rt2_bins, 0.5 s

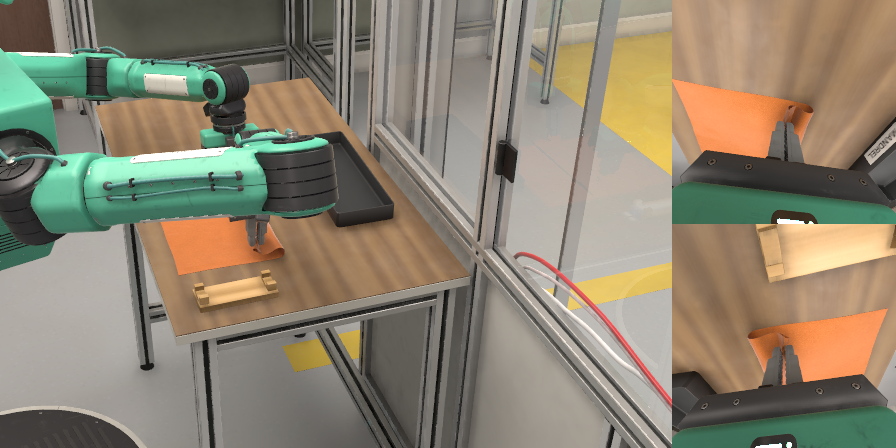R 482 -167 834, 6 20 -98, -97 25 0, 6. L 539 15 835, -6 -20 -98, 97 -26 0, 2. Base. Camera -251 -1500 1826, 48 70 -53, 83 -56 2

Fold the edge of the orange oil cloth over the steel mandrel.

0 128 128 128 128 128 128 207 128 128 128 128 128 128 232 128 128 128
